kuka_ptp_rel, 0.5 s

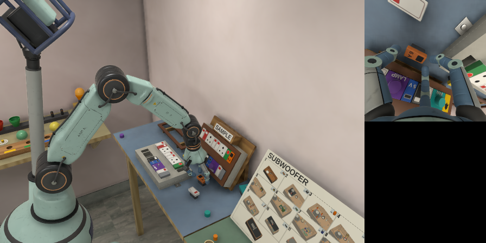R joints 3 23 102 6 36 -110, 508 -19 842, 15 4 -99, -22 98 0, 49, tips 0 -62 146, 15 9 146, -15 9 147. Torso joints 177. Base. Camera 60 -991 1735, 31 80 -51, 93 -38 -2

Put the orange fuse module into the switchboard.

PTP_REL {A1 -0.01, A2 0.59, A3 0.16, A4 0.11, A5 -0.75, A6 -0.12}
GRIP(36.4)
SET_thumb({thumb_x 0.0, thumb_y 13.0, thumb_z 0.1})
SET_index({index_x -6.5, index_y -3.8, index_z 0.1})
SET_middle({middle_x 6.6, middle_y -3.8, middle_z -0.1})
